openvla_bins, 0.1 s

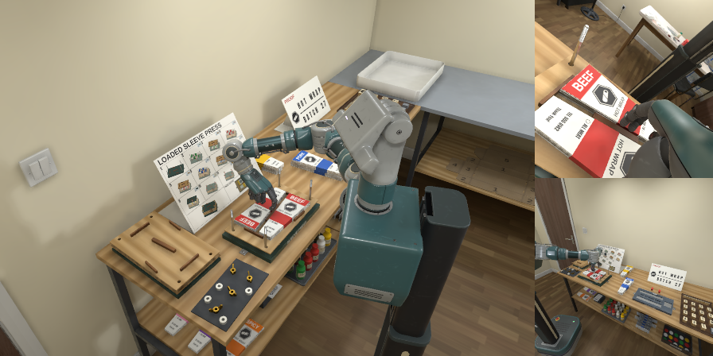R -19 85 1478, 1 79 62, 83 33 -44, 75, tips 15 1 124, 24 92 126, 6 92 125, -10 41 65, -22 40 58. Base. Camera 1062, 0 -79 -61

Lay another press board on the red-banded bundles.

123 124 122 128 134 133 142 128 131 128 128 124 128 128 125 128 128 128 128 128 128 128 128 128 128
